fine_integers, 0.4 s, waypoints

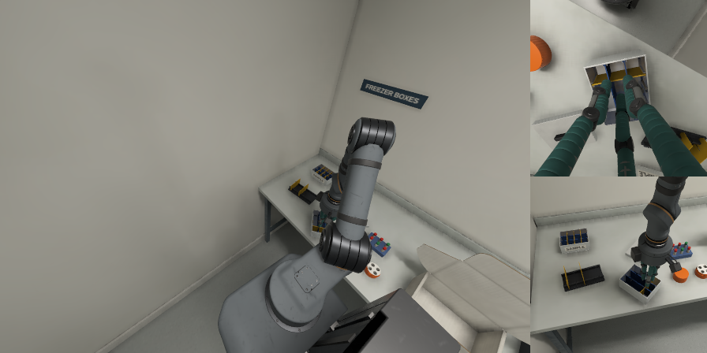R 227 -358 87, 0 -1 -100, 29 96 0, 22. Base. Camera 8 124 860, 59 -38 -71, -54 -84 0
22690,-35829,8673,4556,31031,-75,2227,0,0,0

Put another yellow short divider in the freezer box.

34089,-40667,10146,-2676,31303,13,2403,-4,1,0
